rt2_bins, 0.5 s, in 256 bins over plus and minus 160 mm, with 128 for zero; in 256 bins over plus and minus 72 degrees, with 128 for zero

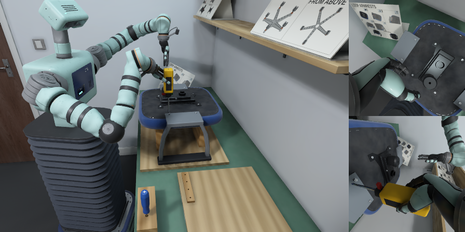R 486 9 433, 72 13 -68, -13 99 5, 37, tips 8 15 106, 18 63 107, 4 65 108. L 441 270 452, 6 -67 -74, 7 -73 68, 52, tips 12 -7 104, 18 -72 105, 3 -71 105. Base. Camera 615 -918 767, -9 87 -48, 99 11 0

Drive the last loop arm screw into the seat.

0 128 141 124 128 128 128 187 128 128 128 128 128 128 128 128 128 128 128 128 128 128 128 92 128 128 128 128 128 128 128 128 128 128 128 128
